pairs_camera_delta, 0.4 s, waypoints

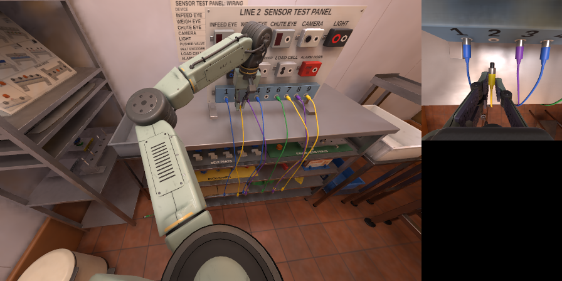R 128 -157 610, -1 57 82, 100 -7 6, 13. Base. Head 10 45. Camera 1314, 0 -71 -71

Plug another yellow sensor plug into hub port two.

position x=+0 y=+0 z=-1 rotation rx=+0.7 ry=+0.3 rz=+0.0 grip=-13 | base forward=+0 left=+0 turn_left=+0.0 | head pan=-0.1 tilt=-0.1
